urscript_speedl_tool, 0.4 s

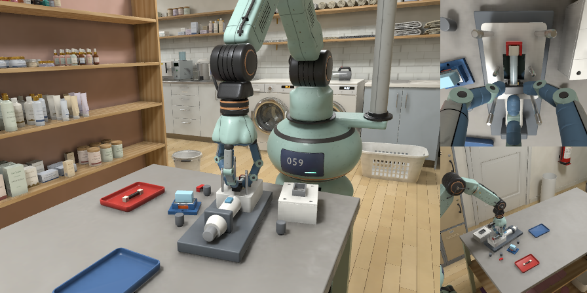R 26 263 685, 0 100 0, 64 0 -77, 16, tips 0 -21 146, 18 12 146, -6 3 141. Base. Camera 1145, -1 26 97, 100 3 0

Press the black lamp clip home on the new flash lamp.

speedl(in_tool([0.003, -0.002, 0.006, 0.00, 0.00, 0.00]), a=5)
rq_move(224)
set_thumb([0.000, -0.024, 0.007])
set_index([0.027, 0.019, 0.011])
set_middle([-0.003, 0.001, 0.000])
set_base([0.000, 0.000, 0.000])
